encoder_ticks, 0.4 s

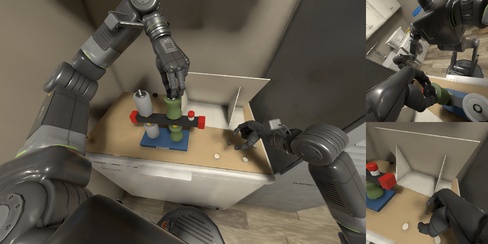R joints 43 30 -34 126 51 -85 55, 420 -40 959, -13 49 -87, 97 26 0, 32, tips 16 15 124, 15 79 125, 6 43 74, -10 40 66, -22 39 59. L joints 99 48 -63 91 132 -107 -60, 389 205 1140, 0 0 -100, 52 85 0, 28, tips 17 -26 124, 24 -69 125, 6 -69 125, -10 -41 57, -22 -41 52. Torso joints 267. Base. Head 23 44. Camera 98 34 1356, 61 29 -74, 40 -92 -2
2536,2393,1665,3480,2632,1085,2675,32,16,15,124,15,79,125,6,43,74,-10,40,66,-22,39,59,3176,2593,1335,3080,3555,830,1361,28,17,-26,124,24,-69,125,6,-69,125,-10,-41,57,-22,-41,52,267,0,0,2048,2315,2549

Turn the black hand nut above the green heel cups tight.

2534,2394,1664,3479,2631,1088,2673,32,16,15,125,15,79,125,6,43,74,-10,40,66,-22,39,60,3175,2554,1332,3043,3565,768,1282,13,14,-41,120,22,-60,123,6,-61,122,-11,-43,56,-22,-42,51,268,0,0,2048,2315,2549
